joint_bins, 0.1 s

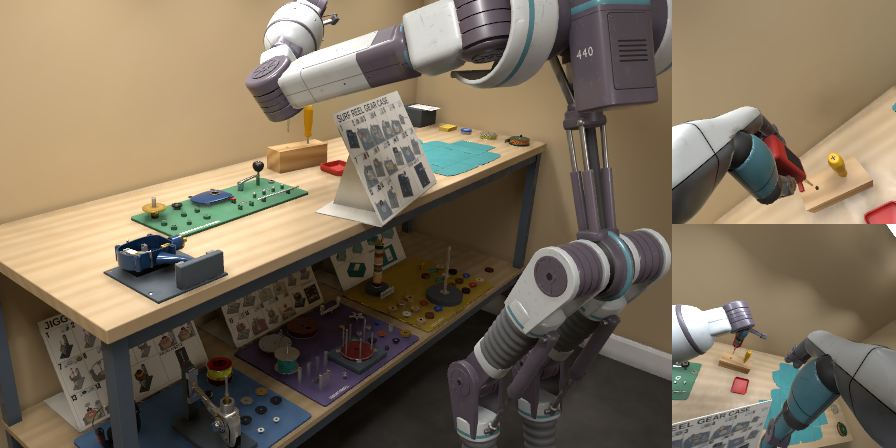R joints 119 21 -63 112 70 -114 81, 597 68 567, 0 0 -100, 100 0 0, 119, tips 21 -14 152, 30 130 154, 6 130 155. L joints 82 36 -46 88 35 -89 49, 881 262 276, 0 -1 -100, -96 -29 0, 36, tips 21 -29 153, 29 -84 154, 5 -86 154. Torso joints 501. Base. Camera -923 989 584, 83 -42 -37, -44 -90 3

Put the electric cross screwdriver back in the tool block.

128 128 128 128 128 128 128 255 128 128 128 128 128 128 128 128 128 127 128 128 126 128 129 127 45 128 128 128 128 128 128 128 128 128 128 128 128 128
